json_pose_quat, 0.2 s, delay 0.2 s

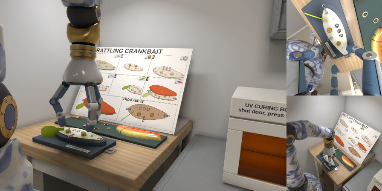R 308 -125 72, -7 3 -100, -16 -99 -2, 72, tips 0 -44 147, 38 22 147, -38 22 147. Camera -202 -135 229, 95 -26 -18, -26 -97 4
{"arm": {"position": [0.308, -0.125, 0.072], "rotation": [0.012, -0.996, 0.078, 0.036], "gripper": 0.072, "thumb": [0.000, -0.044, 0.147], "index": [0.038, 0.022, 0.147], "middle": [-0.038, 0.022, 0.147]}}

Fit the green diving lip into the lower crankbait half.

{"arm": {"position": [0.280, -0.155, 0.066], "rotation": [0.032, -0.994, 0.098, 0.046], "thumb": [0.000, -0.043, 0.146]}}
